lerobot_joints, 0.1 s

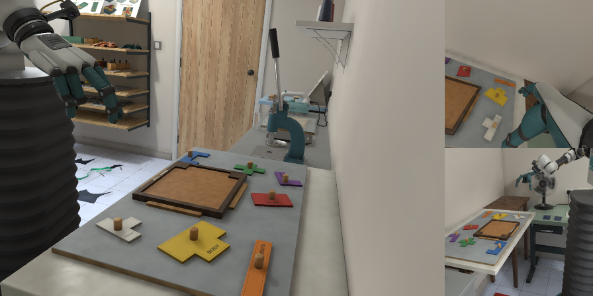R joints -24 89 136 23 -58 98, 429 -345 1083, 21 13 -97, 89 -44 14, 96, tips 15 -12 123, 24 105 124, 6 106 125, -10 40 67, -22 39 60. Torso joints 431. Base. Camera 687 -858 1204, -6 95 -30, 99 8 8
{"j1.pos": -24.3, "j2.pos": 88.8, "j3.pos": 135.9, "j4.pos": 22.9, "j5.pos": -58.2, "j6.pos": 98.3, "grip.pos": 100, "thumb_x.pos": 15.1, "thumb_y.pos": -12.3, "thumb_z.pos": 123.0, "index_x.pos": 23.8, "index_y.pos": 105.4, "index_z.pos": 124.3, "middle_x.pos": 6.2, "middle_y.pos": 106.3, "middle_z.pos": 125.3, "ring_x.pos": -9.7, "ring_y.pos": 39.8, "ring_z.pos": 66.7, "little_x.pos": -21.6, "little_y.pos": 39.3, "little_z.pos": 59.7, "t1.pos": 430.6, "forward.pos": 0.0, "left.pos": 0.0, "turn_left.pos": 0.0}

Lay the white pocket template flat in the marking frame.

{"j1.pos": -21.6, "j2.pos": 81.1, "j3.pos": 132.7, "j4.pos": 21.6, "j5.pos": -61.5, "j6.pos": 100.5, "grip.pos": 100, "thumb_x.pos": 14.9, "thumb_y.pos": -12.0, "thumb_z.pos": 123.1, "index_x.pos": 23.1, "index_y.pos": 105.6, "index_z.pos": 124.3, "middle_x.pos": 5.9, "middle_y.pos": 106.3, "middle_z.pos": 125.3, "ring_x.pos": -9.8, "ring_y.pos": 39.8, "ring_z.pos": 66.5, "little_x.pos": -21.5, "little_y.pos": 39.3, "little_z.pos": 59.6, "t1.pos": 430.6, "forward.pos": 0.0, "left.pos": 0.0, "turn_left.pos": 0.0}
